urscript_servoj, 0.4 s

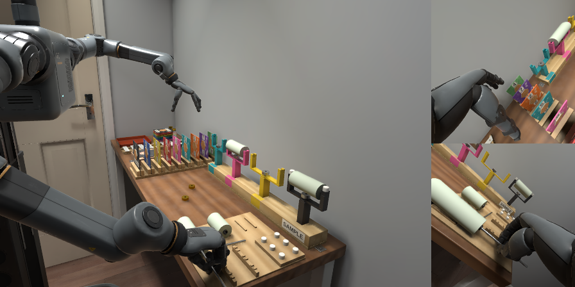R joints -19 71 -24 90 1 7 58, 471 -479 27, 28 3 -96, 93 24 28, 0, tips 17 39 123, 24 56 124, 6 55 125, -13 42 57. L joints 61 94 -68 106 -99 44 -152, 560 290 253, 0 0 -100, -99 12 0, 96, tips 17 13 122, 29 -106 123, 6 -107 125, -18 -107 121. Torso joints 736. Base. Camera 325 -980 476, 28 92 -29, 96 -28 2
servoj([-0.3275, 1.2419, -0.4124, 1.5746, 0.0209, 0.1244, 1.0173]) # right
rq_move(254) # right
set_thumb([0.017, 0.039, 0.123]) # right
set_index([0.024, 0.056, 0.124]) # right
set_middle([0.006, 0.055, 0.125]) # right
set_ring([-0.013, 0.042, 0.057]) # right
servoj([1.0638, 1.6406, -1.1810, 1.8561, -1.7308, 0.7638, -2.6550]) # left
rq_move(0) # left
set_thumb([0.017, 0.013, 0.122]) # left
set_index([0.029, -0.106, 0.123]) # left
set_middle([0.006, -0.107, 0.125]) # left
set_ring([-0.018, -0.107, 0.121]) # left
set_torso([0.736])
set_base([0.000, 0.000, 0.0000])

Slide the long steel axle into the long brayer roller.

servoj([-0.3509, 1.2246, -0.3943, 1.6251, 0.0050, 0.0803, 1.0115]) # right
rq_move(255) # right
set_thumb([0.019, 0.054, 0.117]) # right
set_index([0.023, 0.049, 0.122]) # right
set_middle([0.006, 0.047, 0.121]) # right
set_ring([-0.013, 0.041, 0.058]) # right
set_base([0.000, 0.000, 0.0002])
